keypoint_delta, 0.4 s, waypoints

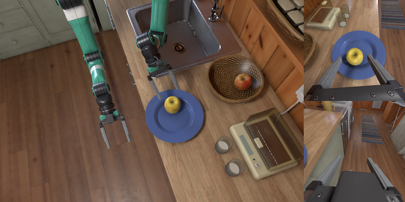R -204 989 296, 26 54 -80, -95 0 -31, 80. L 18 919 504, 37 72 -59, -85 0 -53, 80. Base. Camera 1940, -5 89 45, 100 6 0

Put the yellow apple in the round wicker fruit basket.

R500500500 L523556468489515517489516516 B500500500
